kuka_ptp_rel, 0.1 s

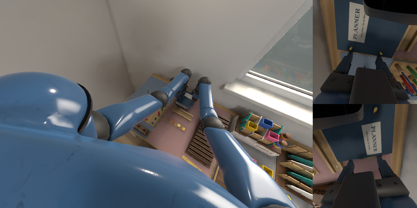R joints -16 45 46 0 -91 -64, 654 -50 821, -1 1 -100, 99 -17 -1, 70. L joints -13 49 38 -1 -88 -87, 677 86 822, 0 2 -100, -99 17 1, 70. Torso joints 645. Base. Camera 92 29 1556, 47 22 -86, 43 -90 0

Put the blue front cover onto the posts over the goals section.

R: PTP_REL {A1 0.25, A2 -0.36, A3 0.72, A4 0.00, A5 -0.36, A6 -0.24}
L: PTP_REL {A1 0.27, A2 -0.24, A3 0.54, A4 0.00, A5 -0.29, A6 -0.27}
L: GRIP(70.0)
